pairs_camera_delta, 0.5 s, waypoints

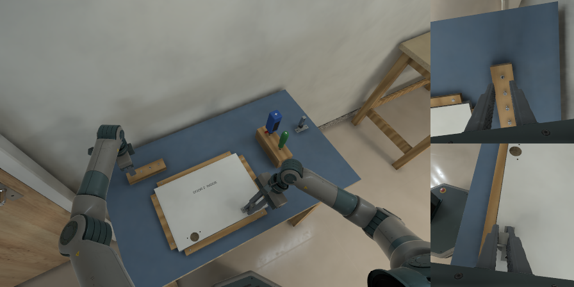R 136 262 1050, -47 64 61, -45 -76 46, 14. L -350 107 1101, -1 52 85, -45 -77 46, 28. Base. Camera 1086, 1 -52 -85

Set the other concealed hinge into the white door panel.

R: position x=+0 y=+0 z=-2 rotation rx=-0.2 ry=-0.1 rz=+0.0 grip=+42 | L: position x=+0 y=+0 z=+0 rotation rx=+0.0 ry=+0.0 rz=+0.0 | base forward=+0 left=+0 turn_left=+0.0
